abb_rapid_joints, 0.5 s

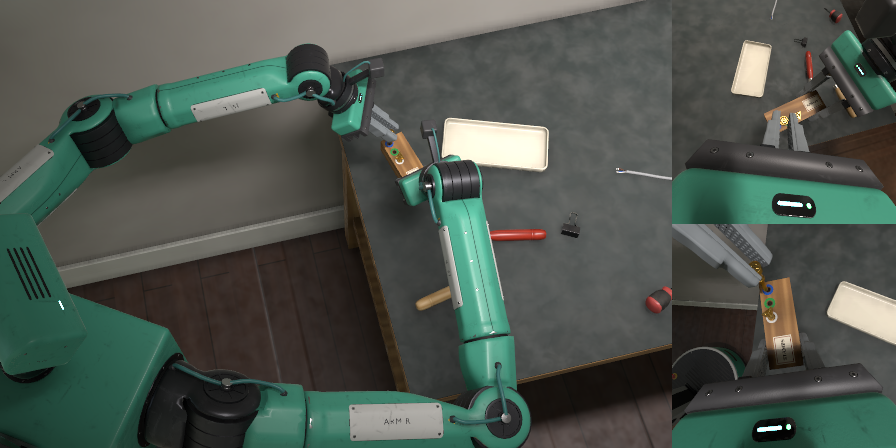R joints 53 64 -46 101 -94 69 -19, 637 -363 138, 39 40 -83, 73 -68 2, 44. L joints 82 -12 -71 54 -97 61 -19, 677 -299 203, 14 -65 -75, -98 -20 -1, 12. Torso joints 585. Camera -119 -528 1560, 39 17 -90, 35 -94 -3
T_ROB_R: MoveAbsJ [52.5,64.4,-45.9,101.4,-94.2,69.3,-18.8], vmax, fine, tool0;
T_ROB_R: g_MoveTo 43.6;
T_ROB_L: MoveAbsJ [81.9,-11.6,-71.3,53.6,-97.0,61.1,-18.5], vmax, fine, tool0;
T_ROB_L: g_MoveTo 11.7;
Set_torso [584.7];

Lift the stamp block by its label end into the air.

T_ROB_R: MoveAbsJ [52.5,64.5,-45.8,101.5,-94.2,69.3,-18.8], vmax, fine, tool0;
T_ROB_R: g_MoveTo 33.7;
T_ROB_L: MoveAbsJ [82.7,-12.9,-72.2,50.5,-96.8,63.1,-19.8], vmax, fine, tool0;
T_ROB_L: g_MoveTo 0.0;
